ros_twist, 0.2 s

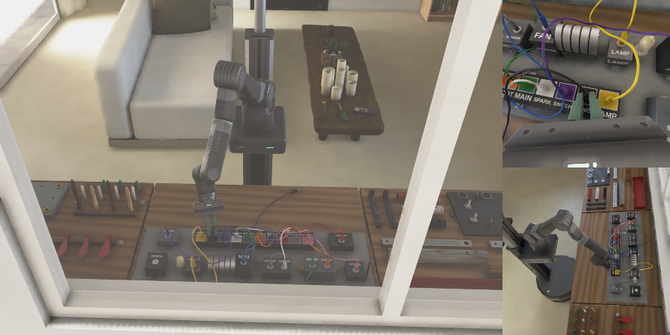R 685 -164 57, 56 15 -82, 26 -97 0, 11. Base. Camera 1991 12 1422, -78 -2 -63, -3 100 0

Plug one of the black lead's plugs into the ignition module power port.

twist: {linear: {x: 0.006, y: 0.002, z: -0.047}, angular: {x: -0.01, y: 0.04, z: 0.00}}
gripper: {position: 0.000}
cmd_vel: {linear: {x: -0.002, y: 0.000}, angular: {z: 0.00}}
